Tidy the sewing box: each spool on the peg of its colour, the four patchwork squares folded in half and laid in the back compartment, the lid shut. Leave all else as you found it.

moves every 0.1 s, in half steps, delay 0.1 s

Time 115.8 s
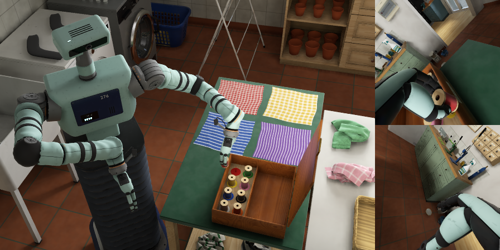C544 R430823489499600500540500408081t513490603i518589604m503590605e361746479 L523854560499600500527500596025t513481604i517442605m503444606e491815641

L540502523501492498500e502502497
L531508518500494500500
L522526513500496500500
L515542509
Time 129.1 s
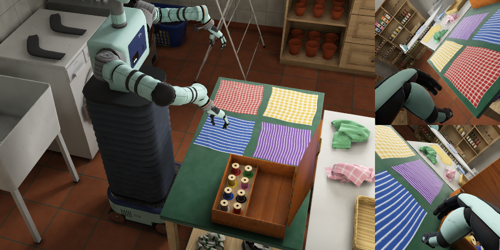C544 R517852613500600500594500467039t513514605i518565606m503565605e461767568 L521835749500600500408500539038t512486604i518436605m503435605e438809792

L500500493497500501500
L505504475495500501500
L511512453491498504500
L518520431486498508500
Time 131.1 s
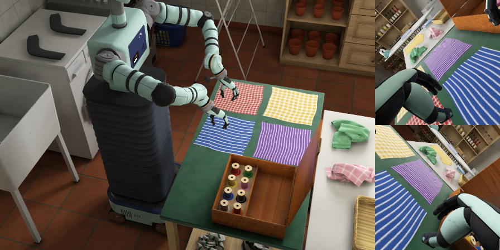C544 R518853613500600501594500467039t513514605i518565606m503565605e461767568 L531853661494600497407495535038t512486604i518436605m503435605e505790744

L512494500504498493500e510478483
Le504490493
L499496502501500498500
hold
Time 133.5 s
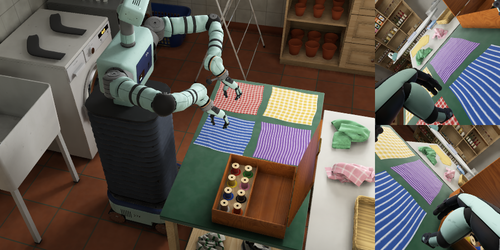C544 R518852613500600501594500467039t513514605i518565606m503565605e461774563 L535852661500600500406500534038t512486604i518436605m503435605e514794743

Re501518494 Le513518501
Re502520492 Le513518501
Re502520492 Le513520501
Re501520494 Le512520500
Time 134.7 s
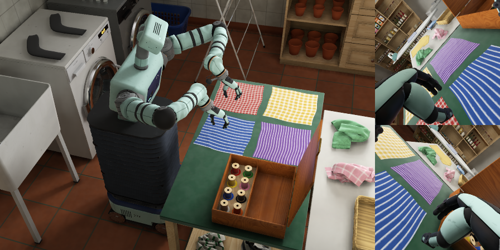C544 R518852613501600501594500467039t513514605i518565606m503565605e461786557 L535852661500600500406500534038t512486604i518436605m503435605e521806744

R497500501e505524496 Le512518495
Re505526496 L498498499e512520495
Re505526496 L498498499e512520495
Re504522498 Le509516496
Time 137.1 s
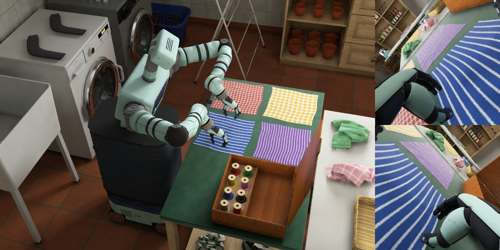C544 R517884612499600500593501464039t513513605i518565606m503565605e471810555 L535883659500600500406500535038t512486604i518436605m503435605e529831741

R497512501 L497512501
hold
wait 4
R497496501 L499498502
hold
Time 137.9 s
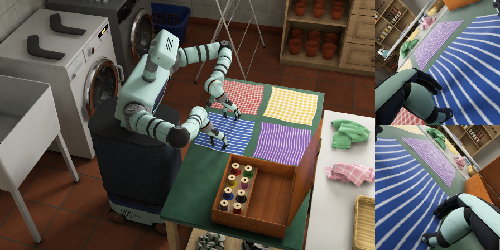C544 R517886612499600500593500464039t513513605i518565606m503565605e473812555 L535886659500600500406500535038t512486604i518436605m503435605e529834741

R497496501
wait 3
L497498501
R497498501 L497500501
hold
L497500501
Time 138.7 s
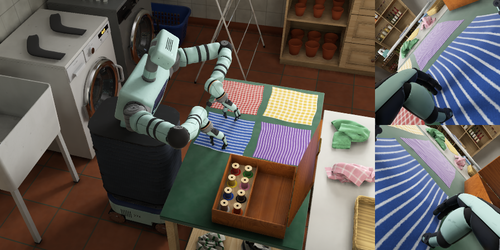C544 R516886612500600500593500464039t513513605i518565606m503565605e472812555 L535887660500600500406500535038t512486604i518436605m503435605e529834741

R498500499 L497500501
L498500499
L498500499
hold
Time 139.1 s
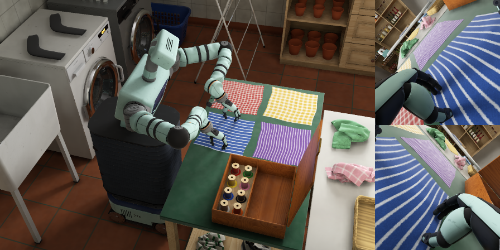C544 R516887612499600500593500464039t513513605i518565606m503565605e472812555 L535887659500600500406500535038t512486604i518436605m503435605e529834741

Lm501500500
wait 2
R499500502 L497500501
R497502501
R497502501 L497500501
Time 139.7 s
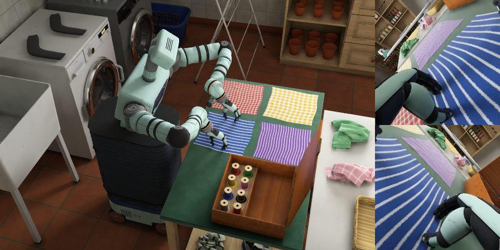C544 R516887612499600500593500464039t513513605i518565606m503565605e473812555 L535888660500600500406500535037t512486604i518436605m504436605e529834741

hold
L497502501
hold
R498500499 Lt501500501
hold
Ri500501500m500501500 Lm500500501
R500502500
L498500499
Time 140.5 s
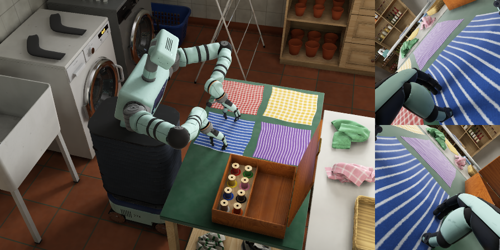C544 R516887612500600500593500464039t513513605i518565605m503565605e473813555 L534887660500600500406500535037t513485605i518436605m504435605e529834741

hold
R498500499
Rm500501501
hold
Ri500502500
Lt501500499
Rt500505500i500495500m500495500 Lt500494500i500504501m500506500
Ri500495500
Rt500505500i500495500 L497502501t500495500i500505500
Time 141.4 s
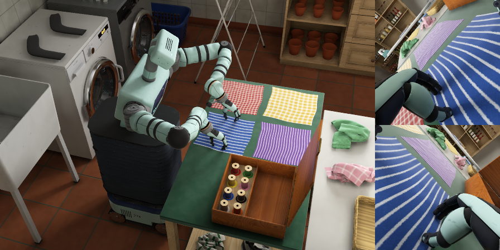C544 R516887612500600500593500464037t513515605i518564605m503564605e473813555 L535887659500600500406500535034t513483605i518437606m503436606e529834741

Rt500505500i500494500m500495500 Lt500495500i500507500m500500499
Rm500495500 Lt500494499i500507499
Rt500505500i500494500m500495500 L497500501i500506500
Rt500505500i500493500m500495500 Lt500494499i500508499
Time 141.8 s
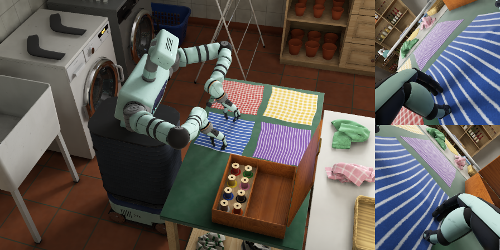C544 R516887612500600500593500464028t513519605i518560606m503560605e473813555 L535887660500600500406500535027t513479605i518442606m503437605e529834741

Rt500505500m500495500 Lt500496500i500502499
Rt500505500i500497499m500495500 Li500501499
Rt500505500m500495500 Lt500498500
Rt500505500m500495500 Lt500497500
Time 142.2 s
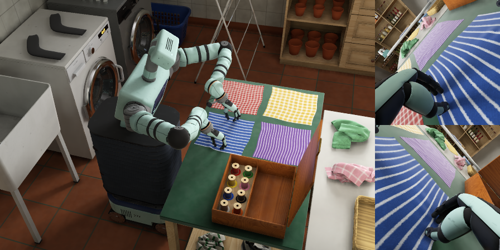C544 R517887612500600500593500464019t513525605i518558606m504554605e473813555 L535887659500600500406500535021t513474604i518444605m503437605e529834741

R496500502t500505500m500495500 L497500501t500497500
Rt500506500m500494500 L497502501t500497500
Rt500506499m500494499 Lt500496500
Rt500506499m500496499 Lt500496500i500501500
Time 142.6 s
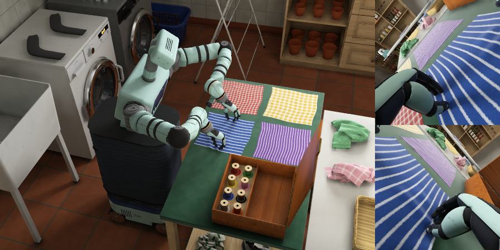C544 R516887612500600500593500464011t513530605i518556605m503551606e473813556 L534887660500600500406500535020t513473605i518443605m503437605e529834741

R497502501t500506499m500499499 Lt500495500
Lt500495500
Lt500497499
Rt500504500 L502502501500500500500t501489496i500507498m500503500
R500502500 Lt502479491i500514496m500507499
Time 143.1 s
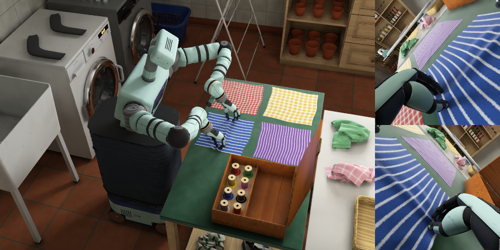C544 R516887612500600500593500464006t513535604i518556605m503550605e473813556 L534887660500600500406500535018t512471605i518444605m503437605e529834741

Rt500505500 L500500500t503473487i499517494m500509498
Rt501510496i500494499m500496499 Lt503481490m500508498
R499502497t502520491i499487496m500493497 L498498499t503487493
Rt503527485i499482494m501490496 Lt501513506i501497502m500498502
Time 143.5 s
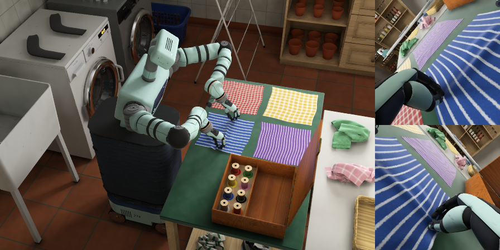C544 R516887612499600500593500464004t513536605i518555605m503549605e473813556 L534888660500600500406500535000t512455599i517452603m503445603e529835741

R498500499t503523487 L500498500t501509506i501499502m500501503
Li501500502m500501502
Rm500491496 Lt501499502i500502501m500503501
R497502501 Lt500496500i500504500m500505500
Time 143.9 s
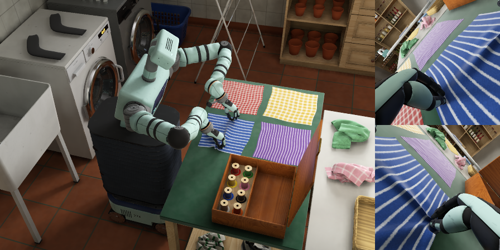C544 R516887612500600500593500464000t513540603i517552605m504548605e473813556 L535888660500600500406500535001t512463604i518451605m503446605e529834741

L497502501i500505500
Li500506500m500505500
Li500506499m500505500
Li500507498m500505500
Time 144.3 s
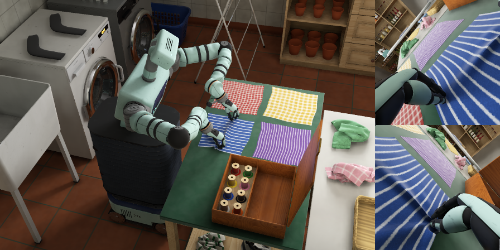C544 R516887612500600500593500464000t513540603i517552605m503548605e473813556 L535887660500600500406500535000t512461605i518454606m503450605e529834741

Li500507498m500506500
Lt501496499i499505498m500502499
Lt503485495i498509497m500504498
R497500501 Lt504475489i497515493m501508496
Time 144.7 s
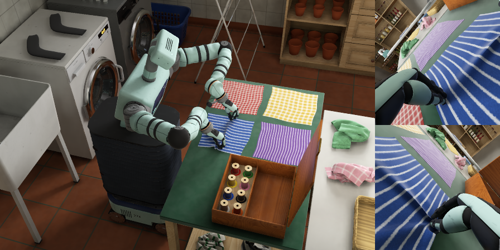C544 R517887612500600500593500464000t513541603i517552605m503548605e473813556 L535887659500600500406500535000t511463605i518458605m503454606e529834741

Lt506469485i497519491m501509496
Lt506471485
Lm500508496
Lt505475486
hold
R497502501 Lt505476487
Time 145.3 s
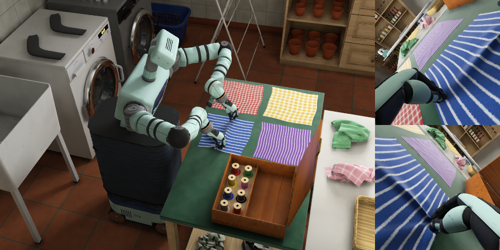C544 R516887612500600500593500464000t513541603i517552605m503547604e473813556 L535888659500600500406500535000t511456603i519460605m503456605e529835741

hold
hold
R497500501
hold
hold
hold
R497502501
hold
R497500501
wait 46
L497494501
L497488501
L497488501
hold
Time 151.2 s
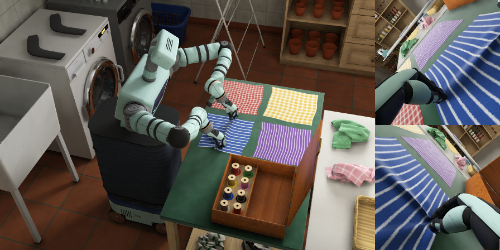C544 R516887612500600500593500464000t513541603i517552605m503547604e473813556 L535887659500600500406500535000t511456603i518461605m503456605e529834741

hold
Lt502503502i499498501m500499501
Lt501507501i500498501
Li501498501m500498501
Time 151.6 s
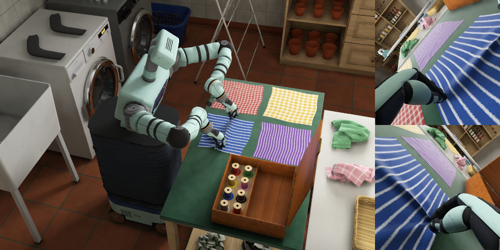C544 R516887612500600500593500464000t513541603i517552605m503547604e473813556 L534886660500600500406500535000t511459604i518459605m503455605e529833741

L495496504499500497500t501510501i502493502m500494501
L491494507498500496500t501521501i503481503m499486501
Lt501528500i501473501m500478500
Lt501525499i500478500m500483499
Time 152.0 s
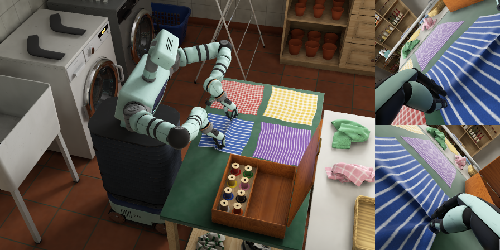C544 R516887612500600500593500464000t513541603i517552605m503547604e473813556 L534886660501600499406502535013t511473605i520449608m503446607e529833742

Li499483498m501486499
Li498492498
Lm500496500
Lt501501501i498500499m500499500
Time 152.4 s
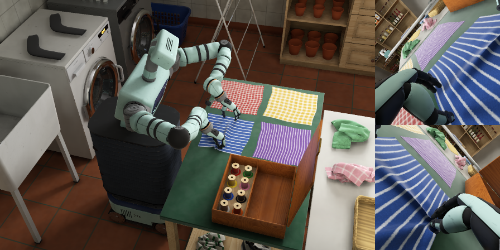C544 R516887612500600500593500464000t513541603i517552605m503547604e473813556 L534886660501600499406502535051t512492604i519429606m503429606e529833742

hold
hold
Lt500499500
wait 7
L497500501
L497506501
L497508501
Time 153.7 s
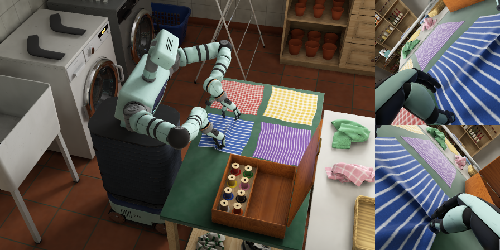C544 R516887612500600500593500464000t513541603i517552605m503547604e473813556 L534886660501600499406502535051t513492605i518429606m503429606e529834742

L497506501
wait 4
Lt500501500
Lm501501499
hold
hold
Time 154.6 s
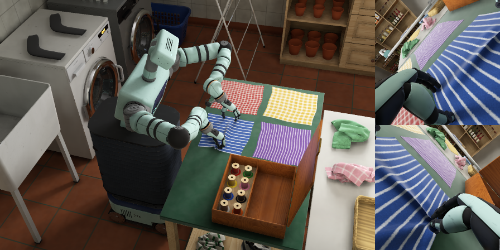C544 R516887612500600500593500464000t513541603i517552605m503547604e473813556 L533887660501600499406501535050t512492604i518429606m504429605e529835742

Lt501501500
hold
Lm499499501
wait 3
Lt500495500i500504500m500505500
hold
L500502500i500504500m500505500
Lt500495500i500505500m500505500
R498502499 Lt500499500i500505500m500505500
L499500502i500506500m500505500
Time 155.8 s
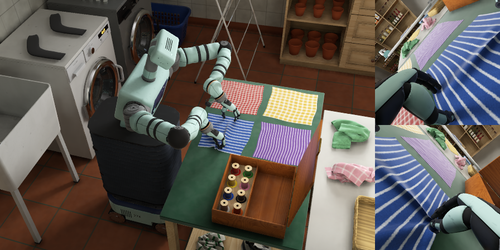C544 R516887612500600500593500464000t513541603i517552605m503547604e473813556 L534887660501600499407501536046t512491604i518434606m503432605e529835742

Li500506500m500506500
Li500506500
L497502501i500507500m500506500
Li500507499
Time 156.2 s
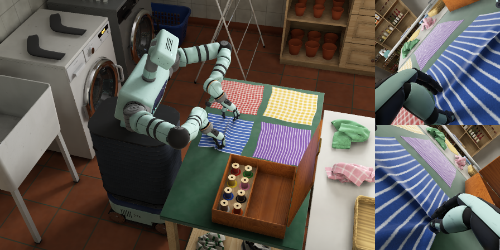C544 R516887612500600500593500464000t513541603i517552605m503547604e473813556 L534887660501600499407502535041t512492604i518441606m503435606e529835742

Li500507499m500501499
L497502501i500506500
hold
Li500504500
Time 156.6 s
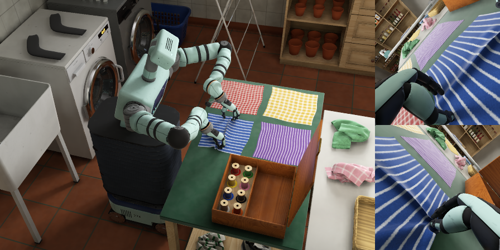C544 R516887612500600500593500464000t513541603i517552605m503547604e473813556 L534887660501600499407502535036t512491604i518449605m503436605e529835742

Li500506499
Li500507499
Lt501493500i500504499m500501500
Lt502477497i499513495m500506499
Lt503464490i498522489m500512497
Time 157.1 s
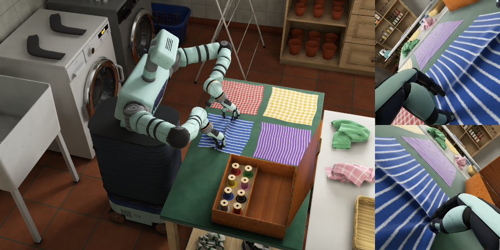C544 R516887612500600500593500464000t513541603i517552605m503547604e473813556 L534887660502600499406502535033t512490604i518452606m503436605e529835742

Lt504460485i498523487m500513496
Lt503471487i498518491m501512497
Lm501508498
L500500500t504470486i497520489m500506499
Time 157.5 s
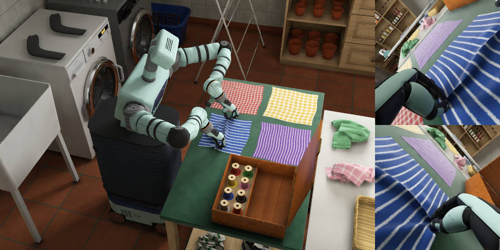C544 R516887612500600500593500464000t513541603i517552605m503547604e473813556 L533888660501600499406501535005t513474603i517463602m503450601e529835742

L497502501t504468484i496522486m500506499
L497502501t504467483m500505499
Lt505466482m500505499
L500502500m500505499
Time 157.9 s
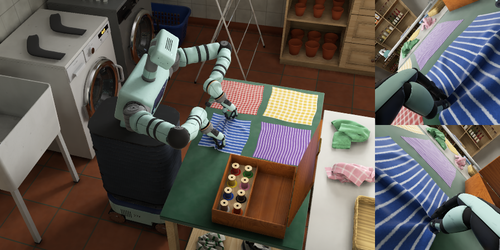C544 R516887612500600500593500464000t513541603i517552605m503547604e473813556 L533888660501600499406501535000t513471603i518462604m504456601e529835742

Lm500505499
Lt505467483m500505499
Lt505467482m500505498
L499504502t505467482
Lm501505498
Lt505467482
hold
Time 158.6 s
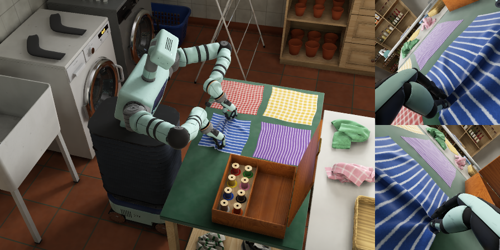C544 R516887612500600500593500464000t513541603i517552605m503547604e473813556 L533888660501600499407502535000t513471603i518462604m504458602e529835742

hold
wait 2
R497494501 L500496500502500501500
R497488501500498500500 L500488500503500502500
R500482500 L499480502t506467482m500506497
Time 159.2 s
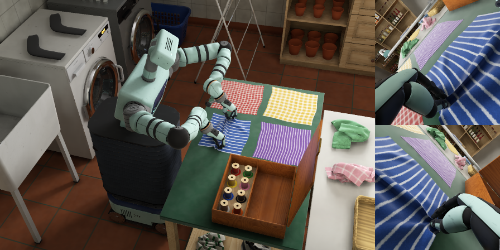C544 R516887612500600500593500464000t513541603i517552605m503547604e473813555 L534888660501600499406501535000t512470603i518462604m504457602e529835742

R497478501 L497476501
R496474502 L496474500
R497470501 L497470501m500507497
R498468499 L497468501
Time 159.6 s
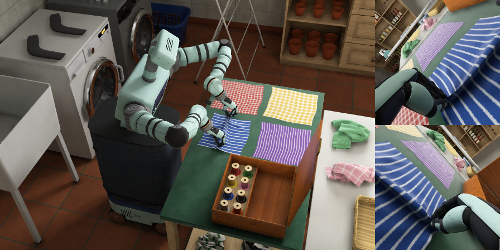C544 R516883612500600500594500465000t513541603i517552605m503547604e471810555 L534883660500600500406500535000t512470603i518462604m504457603e529831741

R500466500 L498466499m500507496
R499462502 L498462499
R497458501 L497458501
R498456499 L497454501
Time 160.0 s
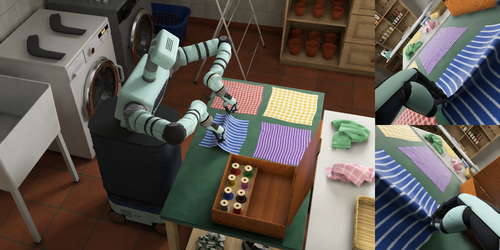C544 R516876612500600500594500465000t513541603i517552605m503547604e469806555 L534876660500600500406500535000t512470603i518462604m505457603e528826742

R498454499 L497452501
R497452501 L499452502
R499450502 L500450500
R499448502 L498448499
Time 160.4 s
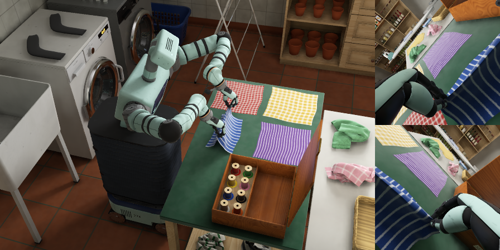C544 R516866612500600500594500465000t513541603i517552605m503547604e465801554 L534866660500600500406500535000t512470603i518461604m505457603e527820742

R498448499 L497446501
R498446499 L497446501
R497448501 L497448501
R497454501 L497454501
